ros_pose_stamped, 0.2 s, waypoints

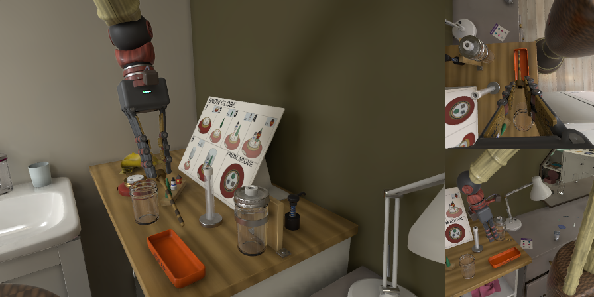R 336 342 183, 4 -28 -96, -100 -9 -1, 20. Camera 213 -225 382, 42 87 -28, 90 -44 -3
pose: {position: {x: 0.3358, y: 0.3417, z: 0.1832}, orientation: {x: 0.729, y: -0.670, z: 0.110, w: 0.091}}
gripper: {position: 0.0203}

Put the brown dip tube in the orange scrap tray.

pose: {position: {x: 0.3342, y: 0.3411, z: 0.1262}, orientation: {x: 0.719, y: -0.653, z: 0.176, w: 0.160}}
gripper: {position: 0.0147}
